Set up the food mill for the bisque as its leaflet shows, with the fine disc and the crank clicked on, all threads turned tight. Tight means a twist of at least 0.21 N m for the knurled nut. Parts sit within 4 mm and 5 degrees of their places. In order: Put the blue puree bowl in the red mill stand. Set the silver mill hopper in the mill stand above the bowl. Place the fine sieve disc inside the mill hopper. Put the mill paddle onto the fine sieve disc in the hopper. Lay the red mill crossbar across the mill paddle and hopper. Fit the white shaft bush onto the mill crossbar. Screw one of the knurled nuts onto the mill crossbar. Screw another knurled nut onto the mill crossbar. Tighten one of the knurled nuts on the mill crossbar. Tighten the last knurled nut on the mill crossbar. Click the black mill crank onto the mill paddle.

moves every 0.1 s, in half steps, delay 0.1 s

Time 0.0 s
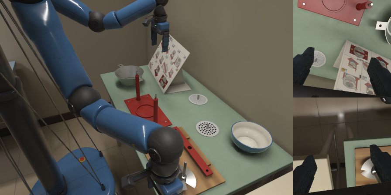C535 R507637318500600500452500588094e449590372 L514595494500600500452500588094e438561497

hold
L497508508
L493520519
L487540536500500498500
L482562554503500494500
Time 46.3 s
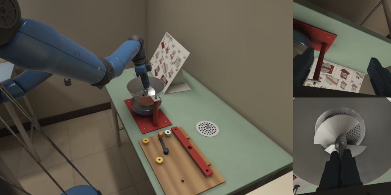C535 R498636466521598497514500599009e458574392 L431635474544583535438500578094e353599394

R500508500
R500510500
R500508500
R500508500
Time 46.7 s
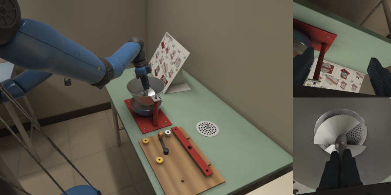C535 R498638466521598497514500599009e458574392 L431635474544583535438500578094e353599394

R500508500
hold
hold
hold
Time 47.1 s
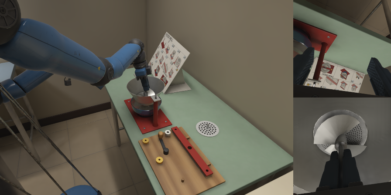C535 R498640466521598497514500599009e458574392 L431635474544583535438500578094e353599394

hold
R498502499498500499518
hold
hold
hold
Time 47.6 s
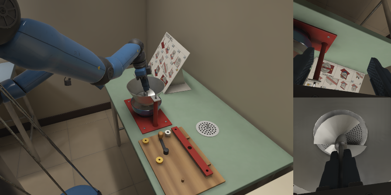C535 R497640466521598497514500599015e458574393 L431635474544583535438500578094e353599394

hold
hold
R500488500
R500472500
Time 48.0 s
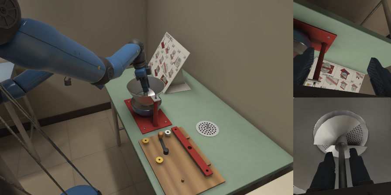C535 R497640466521598496514501599027e458574393 L431635474544583535438500578094e353599394

R504462499
R508460500
R527466500499496502500
R557470498499488502500
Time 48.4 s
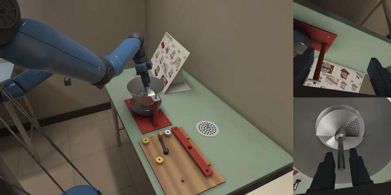C535 R498633466521598497513500599027e458574393 L431635474544583535438500578094e353599394

R583478487499472504528
R601484468500450506500
R601492442500436506500
R587502417500430506500
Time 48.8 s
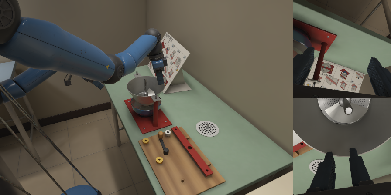C535 R518628461518598502485501599028e467571391 L431635475544583535438500578094e353599394

R565512400498426508500
R546522388496426507500
R532528384494426505500
R522532383493426504500
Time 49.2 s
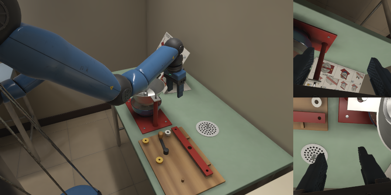C535 R532631438509599508435500576055e474581376 L431635474544583535438500578094e353599394

R518538382493426504500
R518544382493426504500
R523554388493426504500
R529564396491426502500
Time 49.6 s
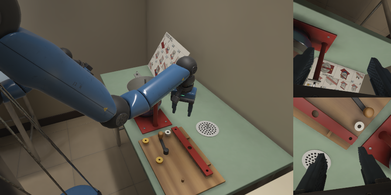C535 R536640412502600506404500528055e473590360 L431635474544583535438500578094e353599394

R532574414492428500500
R530586440492432500500
R523580465494444498500
R513560485496460499500
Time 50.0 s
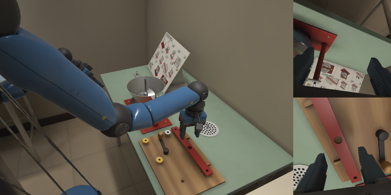C535 R543658395499600501403499476055e475591353 L431635474544583535438500578094e353599394

R505534497497476497500
R502512501
hold
hold
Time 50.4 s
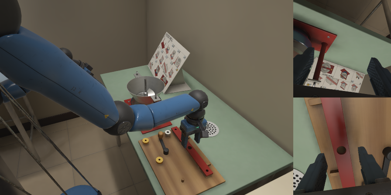C535 R544664394500600499408500462055e476590354 L431635474544583535438500578094e353599394

hold
R499508502
R501520502
R501532502502500501500
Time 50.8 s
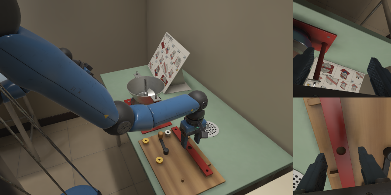C535 R544666394500600499408500462055e476590354 L431635474544583535438500578094e353599394

R499538502
R500534500
R502524501500500500460
R500516500500500500460
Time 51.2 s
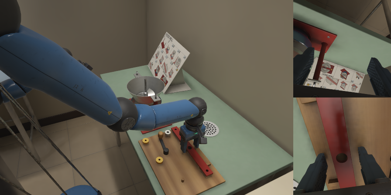C535 R544673394500600500408500462055e479588355 L431635474544583535438500578094e353599394

R498510499500500500460
R500504500
hold
R500500500500500500460
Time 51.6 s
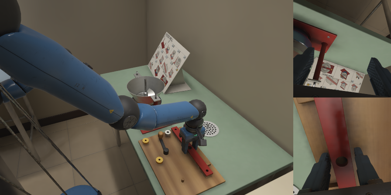C535 R544675394500600500408500462036e480587356 L431635474544583535438500578094e353599394

R500500500500500500468
hold
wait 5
R500482500
R501460502
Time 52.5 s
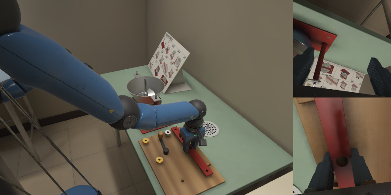C535 R544675394500600500408500462032e480587356 L431635474544583535438500578094e353599394

R500432513
R496408526
R495394546
R494392563
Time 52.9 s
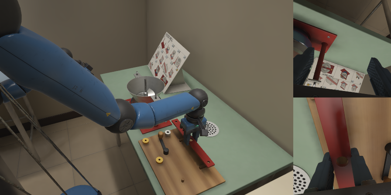C535 R544661397500600500408500462032e477589355 L431635474544583535438500578094e353599394

R491396579
R486404588
R476412593
R465420596
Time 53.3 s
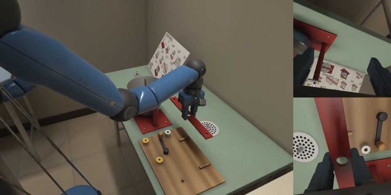C535 R542639413500600500408500462032e479585364 L431635474544583535438500578094e353599394

R451430596
R438442596
R426456595
R415470589
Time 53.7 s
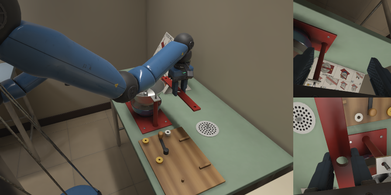C535 R531623435500600500408500462032e478577377 L431635474544583535438500578094e353599394

R408486585
R403496582
R405506574
R414514564
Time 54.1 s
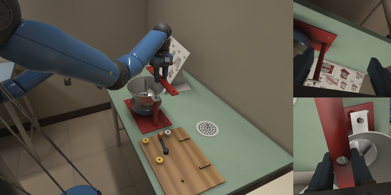C535 R511620455500600499408500462032e470573387 L431635474544583535437500578094e353599394

R436518546502500501500
R460514528
R482508511
hold
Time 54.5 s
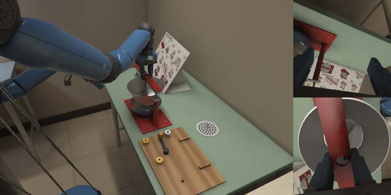C535 R497623466500600500408500462032e464571393 L431635475544583535438500578094e353599394

hold
hold
hold
R500502500
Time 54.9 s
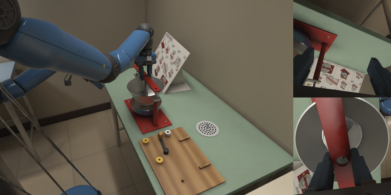C535 R496624466500600500408500462032e464571393 L431635474544583535438500578094e353599394

R500508500
R500510500
R501508498
R501508498501500498500
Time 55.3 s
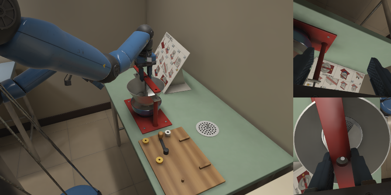C535 R496626466500600500408500462032e464571393 L431635474544583535438500578094e353599394

R498510499
R498510499
R500508500
R500508500
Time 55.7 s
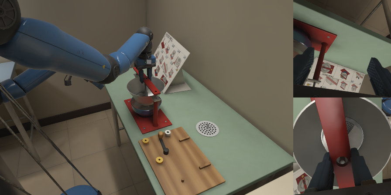C535 R496628466501600500408501462032e463572392 L431635474544583535438500578094e353599394

R500508500
R501510498
R501510498
R498508499
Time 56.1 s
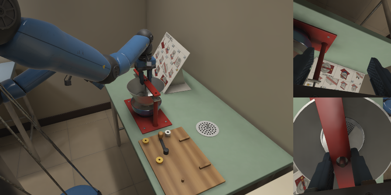C535 R496631466500600501408501462032e463572392 L431635474544583535438500578094e353599394

R498508499
R500508500
R500510500
R500508500
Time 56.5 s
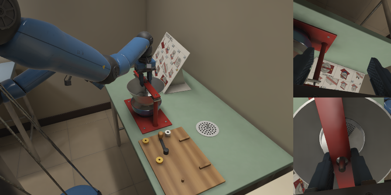C535 R496633466501600500408501462032e463572392 L431635474544583535438500578094e353599394

R500508500
R500508500
R500508500
R500504500
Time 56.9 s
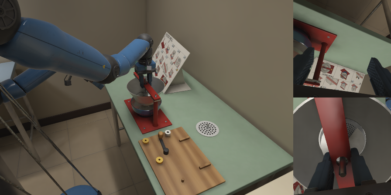C535 R496635466500600500408501462032e463572392 L431635474544583535438500578094e353599394

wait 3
R500498500
hold
hold
R500500500500500500518
hold
hold
